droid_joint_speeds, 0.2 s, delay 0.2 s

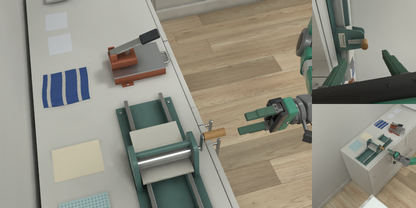R joints 22 6 -82 109 -73 -64 145, 438 314 921, 100 0 -1, 1 22 98, 80. Torso joints 199. Camera 781 843 1741, -13 -62 -77, -97 25 -5

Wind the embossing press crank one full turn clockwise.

[-0.13, -0.16, 0.17, 0.03, -0.13, 0.09, -0.04, 0.27, 0.000]
